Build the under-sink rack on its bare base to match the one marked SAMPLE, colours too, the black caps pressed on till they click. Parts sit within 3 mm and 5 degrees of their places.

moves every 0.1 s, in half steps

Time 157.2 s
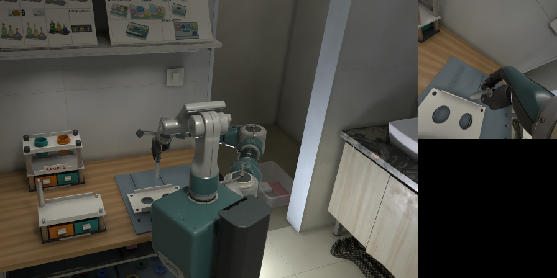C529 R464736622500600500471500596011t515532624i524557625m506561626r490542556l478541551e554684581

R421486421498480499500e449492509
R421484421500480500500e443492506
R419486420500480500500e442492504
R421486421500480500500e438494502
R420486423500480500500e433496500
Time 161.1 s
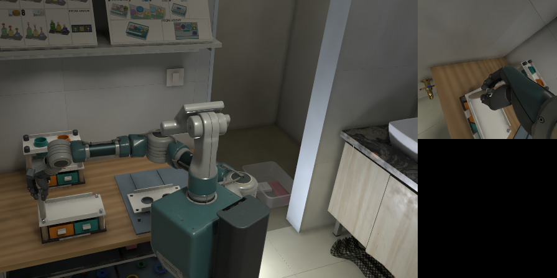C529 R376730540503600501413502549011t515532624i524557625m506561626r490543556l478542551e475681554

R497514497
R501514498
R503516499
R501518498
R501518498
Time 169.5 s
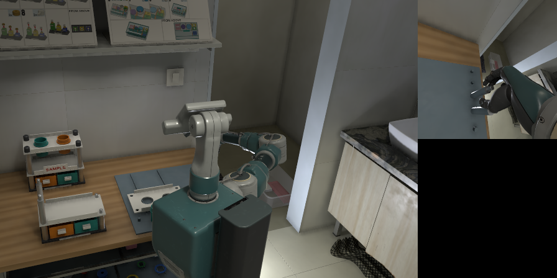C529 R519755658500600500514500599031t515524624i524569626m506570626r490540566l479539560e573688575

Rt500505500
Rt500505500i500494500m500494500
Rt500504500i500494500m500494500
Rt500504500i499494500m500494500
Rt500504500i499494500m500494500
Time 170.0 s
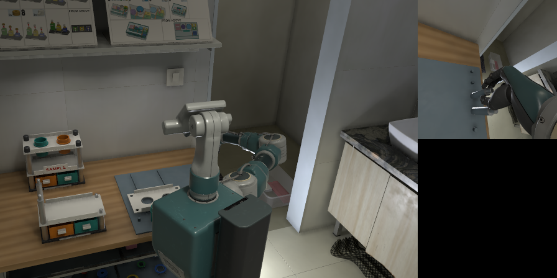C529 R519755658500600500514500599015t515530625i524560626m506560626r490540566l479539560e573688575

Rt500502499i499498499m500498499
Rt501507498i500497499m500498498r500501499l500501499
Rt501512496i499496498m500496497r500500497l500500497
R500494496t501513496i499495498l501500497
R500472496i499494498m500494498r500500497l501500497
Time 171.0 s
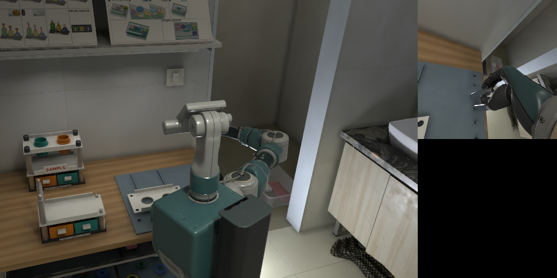C529 R510742652500600500507500600012t515532624i524559626m507560626r490540559l479540554e574685575

R412480432500480500500r500501498l500501498
R412482432500480500500
R412482432500480500500
R412482432500478500500r500501499l500501499
R412482432498478499500e461494516
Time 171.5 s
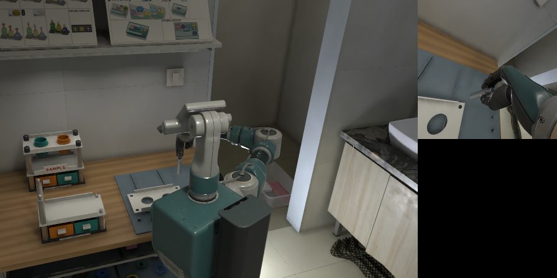C529 R487738635500600500489500599012t515532624i524559626m507560626r490541557l479541552e567684577

R412482432498478499500e455492514
R411480434500480500500m499493497r499501499e451492514
R413482433500480500500e449494513
R413482433500480500500e445492511
R413482433500478500500
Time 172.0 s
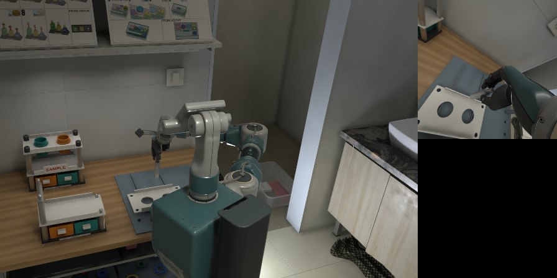C529 R464734619500600500471500596012t515532624i524559626m506559626r490542556l478542551e554682581

R412482432499478502500
R412480432499480502500
R413482433500480500500
R413482433500480500500e426492501
R412482432500478500500e429490498
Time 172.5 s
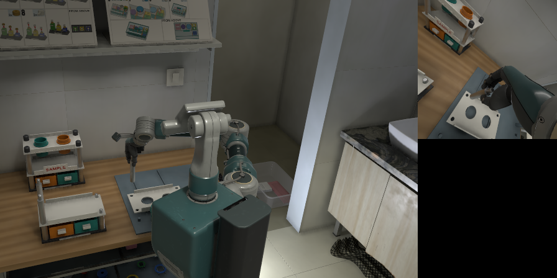C529 R442729602500600500453501588012t515532624i524559626m506559626r490542556l478542551e537681582

R411480434500478500500e424488494
R412482432500480500500e426488490
R415482434501480503500
R420486438501482503500
R429496446500484500500
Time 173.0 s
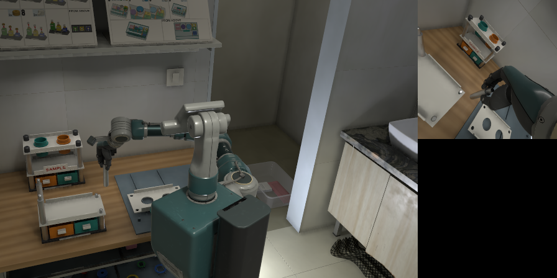C529 R419725586500600500438500579012t515532624i524559626m506559626r490542556l478542551e517678580

R455512463500488500500
R479522482
R498518495
hold
hold
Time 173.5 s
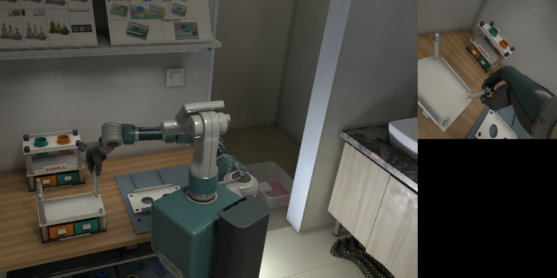C529 R413729581500600500434500575012t515532624i524559626m506559626r490542556l478542551e512680578

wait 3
R501500498
hold
Rt500511497r500501499
R502500496
hold
hold
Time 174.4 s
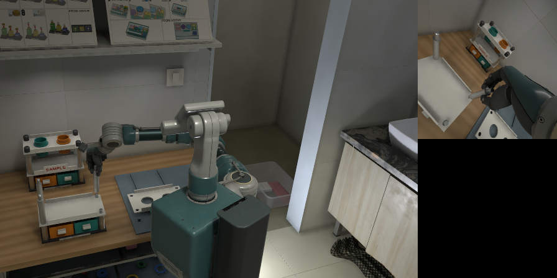C529 R413729581500600500434500575012t515532624i524559625m506559626r490543556l478542551e512681578

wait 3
R494506499499500497500
R491512501500500496500
R493516501
R496514498501500498500
R501514498
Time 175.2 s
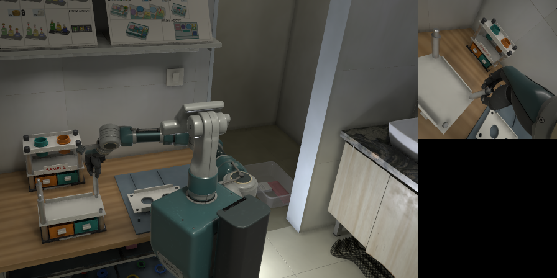C529 R412732582502600499434502575012t515532624i524559625m506559626r490543556l478542551e510682578

R500514496
R502518496
R500518496e497506501
R501512498e500502500
Re500500500
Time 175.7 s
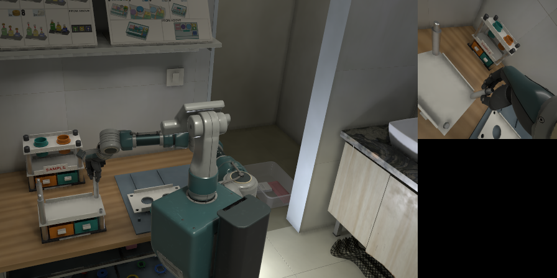C529 R412736582502600499434502575012t515532624i524559625m506559626r490543556l478542551e510683578

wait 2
Rt500508498i499496499m500495498
Rt500503499i500499499m500498499
R500500496t500499500i500501500m500501500
Rt500499500i500501500m500501500
Rt500498500i500502500m500502500
Rt500498500i500503500m500502500
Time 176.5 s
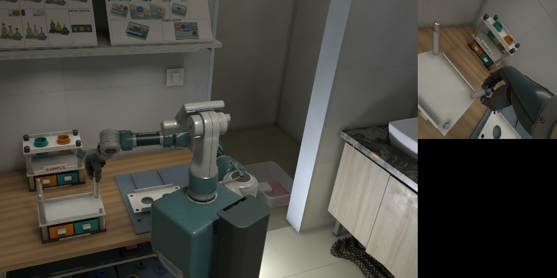C529 R412736582502600499434502575016t514529624i524560626m506561626r490543556l478542551e510683578

Rt500495500i500507500m500508500r500499501l500499501
Rt500493500i500509500m500509500r500497503
Rt501496500r500498506l501498505
Rr500499504l501499504
Ri499501500r500500503l501498504
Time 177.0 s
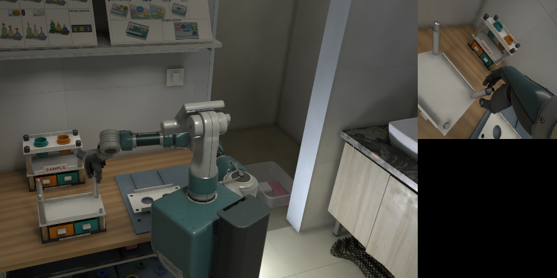C529 R412736582502600499434502575032t515523624i524570625m506571626r490540561l479540555e510683578

Rr500501504l501499503
R501494498
R501472498r500500503l500500502
R503446499
R512426503500502500500
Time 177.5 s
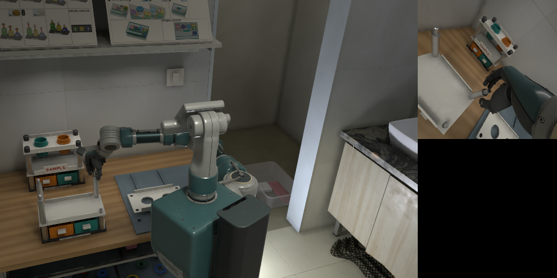C529 R412731582502600499434502575032t515523624i523570625m506571626r490540565l479538559e510681578

R526424511500506500500r500500501l500501501e522462505
R555452530500512500500e545476512
R583486546500518500500e568494518
R598510555500522500500e584504518
R598514555500522500500
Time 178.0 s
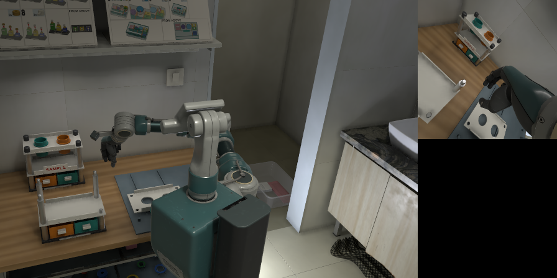C529 R428722591501600499444502583032t515523624i523570625m506571626r490540566l479539560e524676581

R597512554500522500500
R595514553501522498500
R597516554501522498500
R597514554500522500500e580510497
R597512554502524501500e579502492
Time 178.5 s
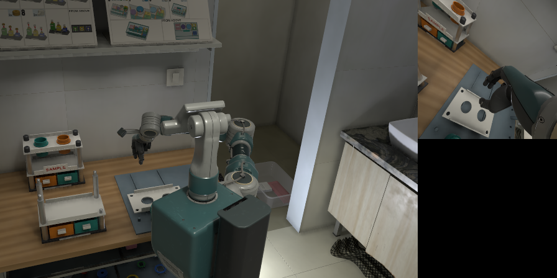C529 R453726606501600499461501592032t515523624i523570625m506571626r490540566l479539560e546680582

R597514554502522501500
R597514554500522500500
R597514554500522500500
R597512554501522498500
R597512554501522498500
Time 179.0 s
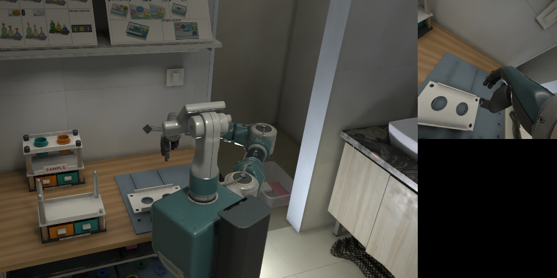C529 R478730621500600499480501598032t515523624i523570625m506571626r490540566l479539560e565682578

R597512554500522500500e557502479
R597514554502522501500e553500477
R597514554502524501500
R597514554500522500500
R597512554500522500500
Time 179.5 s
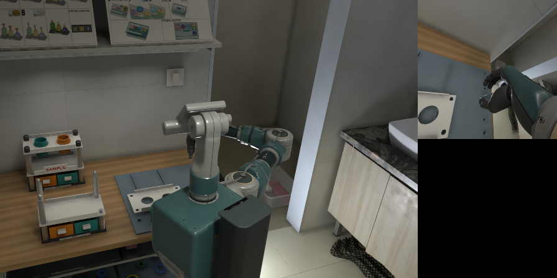C529 R503734635500600499500501600032t515523624i523570625m506571626r490540566l479539560e578683573

R595514553500522500500
R588520548502520501500
R574526540502518501500
R546532524
R518532508501504498500
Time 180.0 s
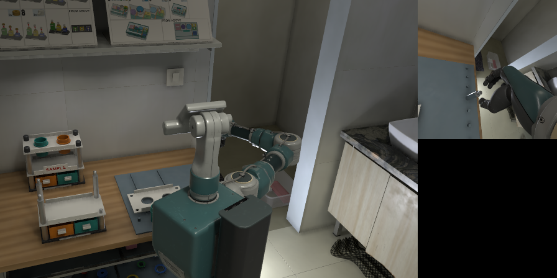C529 R523740647499600499516501599032t515523624i523570625m506571626r490540566l479539560e584684569

R503520499
R499506497
hold
hold
hold
R500498496
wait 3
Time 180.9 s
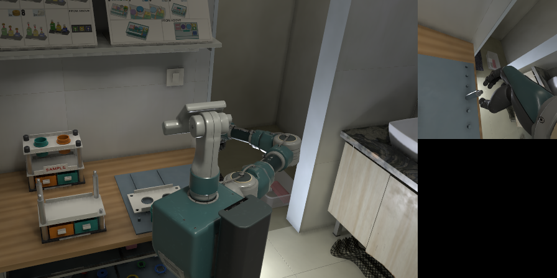C529 R524743647500600500516500599032t515523624i523570625m506571626r490540566l479539560e584685569

R497514497
R497530497
R497542497
R499540497
R500538496
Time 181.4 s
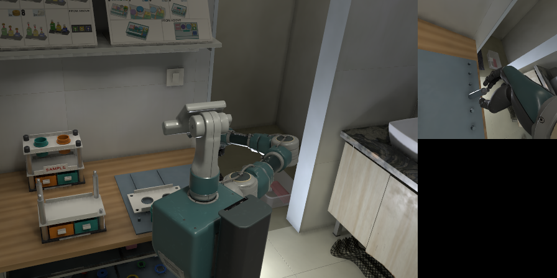C529 R523751647500600500516500599032t515523624i523570625m506571626r490540566l479539560e583686570

R499534497e491502507
R499522497e494498504
hold
hold
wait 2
Rt500502500i500497500m500496499
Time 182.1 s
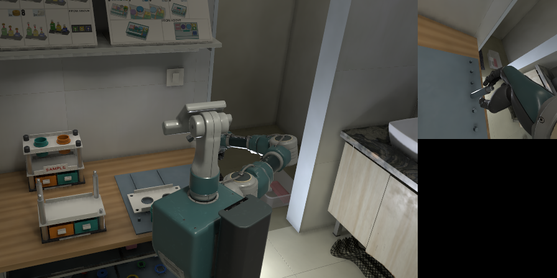C529 R523755647500600500516500599032t515523624i523570625m506571626r490540566l479539560e582686570

Rt500504500i500495500m500494499
Rt500504500i500495500
Rt500504500i500495500m500495500
Rt500504500i500495500m500496500
Ri500495500m500496500
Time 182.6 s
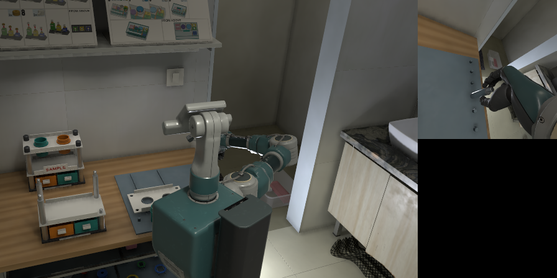C529 R523755647500600500516500599019t515529624i523563626m506563625r490540566l479539560e582686570

Rt500504500i500495500m500496500
Ri500494500m500496500
Rt499500500i500499500m501500500
Rt500505499i500498499m500499499r500500499l500500499
Rt501510497i499497498m500497498r500500497l500500497
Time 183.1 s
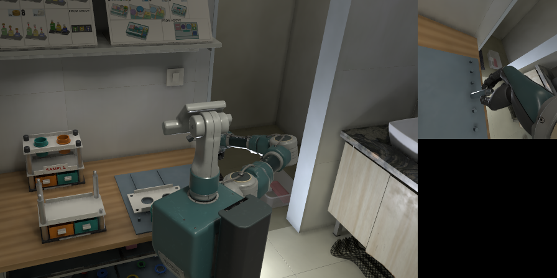C529 R523755647500600500516500599015t515530625i524559626m507561625r490540566l479539559e582686570

Rt501512497i499495498m499495498l501500497
R500494496r500500497
R500472496i499494498m500494498r500500497l501501498
R495448491t501510497m500494498l500500498
R476436475500494500500r500500497l500500498
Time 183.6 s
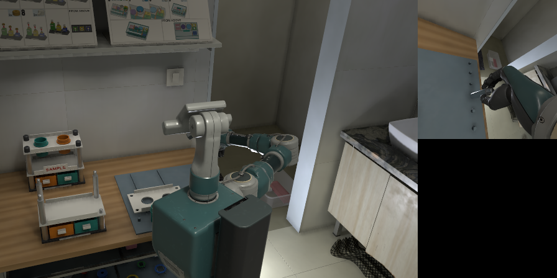C529 R523750647500600500516500599012t515532624i524559625m506560625r490540561l479540555e583686570

R452440456500486500500r500500497l500500498
R432456436500480500500
R420472427500478500500r500501497l500501498
R417482424500476500500
R415484423500476500500
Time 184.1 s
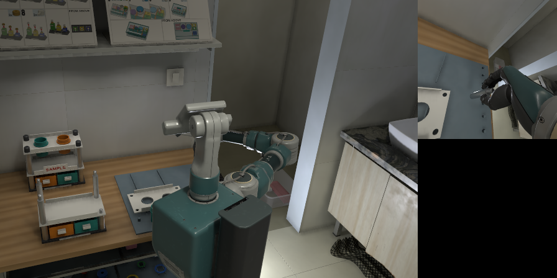C529 R506740632500600500500500600012t516532624i524559625m506560625r490541557l478541552e582685571

R417482424500476500500r500501499l500501499e473492517
R415482423500476500500
R417482424500476500500
R415482423498476499500r499501499
R417482424498476499500
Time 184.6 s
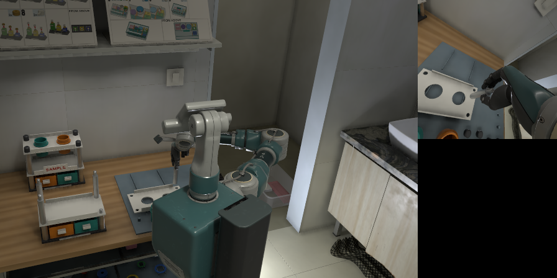C529 R485736613500600500479500598012t516532624i524559625m506560625r490542556l478542551e572684575

R415482423499476502500
R418482422500476500500
R418482422500476500500
R417480424500476500500
R417482424500476500500
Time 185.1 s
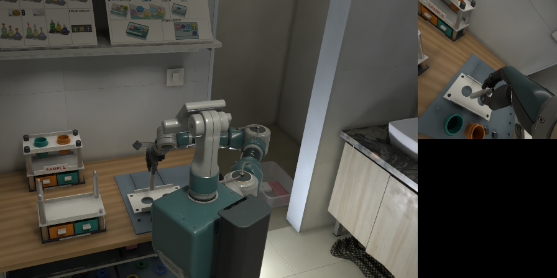C529 R463732594500600500458500591012t516532624i524559625m506560625r490542556l478542551e556684581

R417482424500476500500
R415482423499476502500
R417482424499476502500
R417482424500476500500
R418480422500476500500
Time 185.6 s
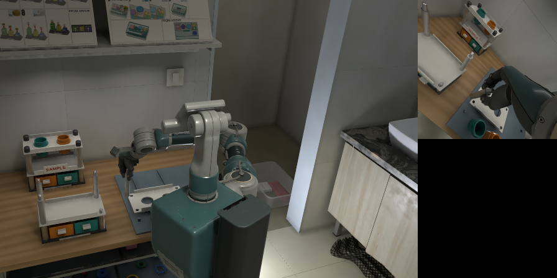C529 R441728575500600500440500580012t516532624i524559625m506560625r490542556l478542551e535683582

R417482424500478500500
R424488429499478502500
R433496437499480502500
R457510458499488502500
R479522478502494501500
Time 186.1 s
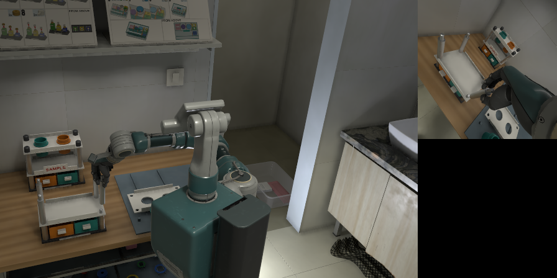C529 R423726559500600499427501568012t516532624i524559625m506560625r490542556l478542551e516684580

R496520494
hold
hold
hold
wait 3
R494506498500500496500
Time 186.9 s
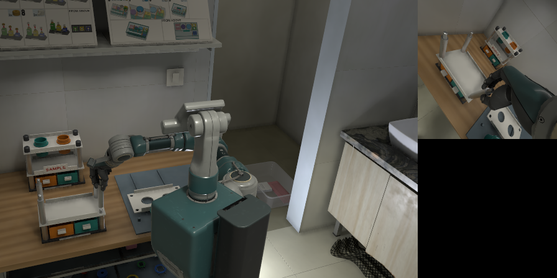C529 R423729558500600500426500568012t516532624i524559625m506560625r490542556l478542551e515685579

R489514500499500491500
R489518500
R496516498
R501514498
R502514496
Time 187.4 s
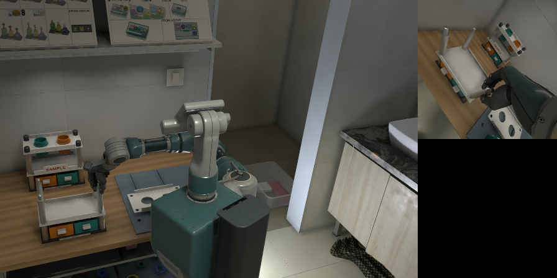C529 R421733559504600500426503568012t516532624i524559625m506560625r490542556l478542551e513687579

R500518496
R500520496
R499514497
hold
R501500498501500498500
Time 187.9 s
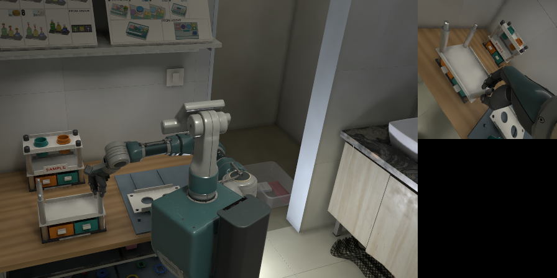C529 R421736559504600500426503568012t516532624i524559625m506560625r490542556l478542551e513689578

hold
Rm500493497r500501500
Rt501508498i499496499m500495498
Rt500503499i500499499m500498499r500500499
Rt500499500i500501500m500501500r500499500
Rt500499500i500501500m500502500
R500500496t500498500i500502500m500502500
Rt500498500i500503500m500502500
